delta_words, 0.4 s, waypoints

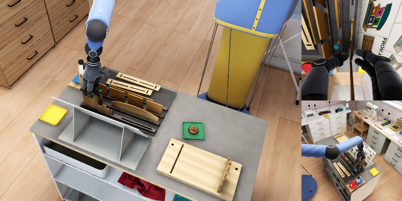R -257 1088 1034, -14 99 0, -41 -6 -91, 19, tips 0 -22 176, 15 20 178, -15 20 178. Base. Camera 2095, 2 74 67, 100 -3 0

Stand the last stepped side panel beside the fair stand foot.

R down 33 tipaway 0t500499500i500500500m500500500 B500500500
